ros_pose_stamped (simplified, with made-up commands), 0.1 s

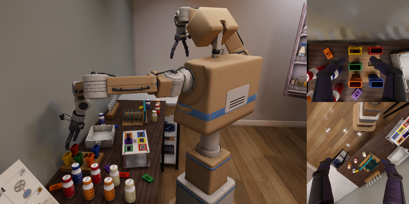R 380 -136 512, 2 0 -100, 0 100 0, 126, tips 0 -74 146, 0 74 147. L 392 611 143, 24 27 -93, 73 -68 0, 60, tips 0 38 146, 0 -38 147. Base. Camera -544 837 683, 73 -59 -35, -63 -78 -1
right_pose: {position: {x: 0.3799, y: -0.1356, z: 0.5125}, orientation: {x: 0.000, y: 1.000, z: 0.002, w: 0.011}}
right_gripper: {position: 0.1261}
right_thumb: {thumb_x: 0.0000, thumb_y: -0.0744, thumb_z: 0.1461}
right_index: {index_x: 0.0000, index_y: 0.0736, index_z: 0.1467}
left_pose: {position: {x: 0.3921, y: 0.6109, z: 0.1435}, orientation: {x: -0.901, y: -0.392, z: -0.169, w: 0.076}}
left_gripper: {position: 0.0600}
left_thumb: {thumb_x: 0.0000, thumb_y: 0.0384, thumb_z: 0.1460}
left_index: {index_x: 0.0000, index_y: -0.0383, index_z: 0.1467}
base: {forward: 0.0000, left: 0.0000, turn_left: 0.000}

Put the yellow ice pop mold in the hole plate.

right_pose: {position: {x: 0.3801, y: -0.1357, z: 0.5125}, orientation: {x: 0.000, y: 1.000, z: 0.002, w: 0.011}}
left_pose: {position: {x: 0.4003, y: 0.6325, z: 0.1205}, orientation: {x: -0.901, y: -0.380, z: -0.193, w: 0.083}}
left_gripper: {position: 0.0606}
left_thumb: {thumb_x: 0.0000, thumb_y: 0.0387, thumb_z: 0.1459}
left_index: {index_x: 0.0000, index_y: -0.0393, index_z: 0.1468}
